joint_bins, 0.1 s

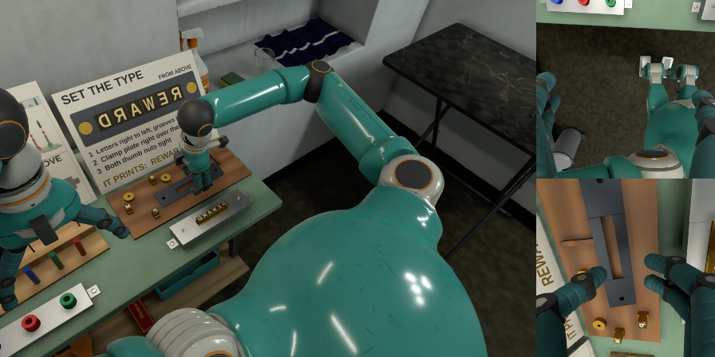R joints 117 44 -72 106 82 -93 -87, 495 -14 831, 20 -3 -98, -98 7 -20, 36, tips 0 -27 146, 12 26 147, -12 26 146. L joints 169 104 -86 126 -42 115 -23, 288 293 1080, 0 0 -100, 0 -100 0, 126, tips 0 75 145, 12 -74 147, -12 -74 147. Torso joints 335. Base. Camera -25 274 1540, 44 -47 -76, -64 -76 10

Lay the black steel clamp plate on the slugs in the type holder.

125 130 127 128 124 131 123 73 128 128 128 128 128 128 128 128 128 128 128 128 128 128 128 128 255 128 128 128 128 128 128 128 128 128 128 128 128 128
